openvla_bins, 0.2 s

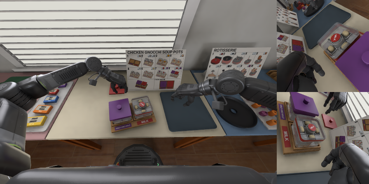R 218 55 497, 0 61 79, -87 -39 30, 31, tips 15 15 125, 15 78 125, 7 44 74, -10 40 66, -21 39 60. L -110 -3 585, 2 63 77, -100 2 1, 27, tips 15 -18 124, 15 -75 125, 6 -44 73, -10 -40 64, -22 -39 57. Base. Head -1 50. Camera 587, 0 -62 -79

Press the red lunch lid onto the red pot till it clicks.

128 128 128 128 128 128 82 128 128 128 128 128 128 128 128 128 128 128 128 128 128 128 116 106 158 130 125 125 69 128 128 128 128 128 128 128 128 128 128 128 129 129 128 129 128 128 128 128 128
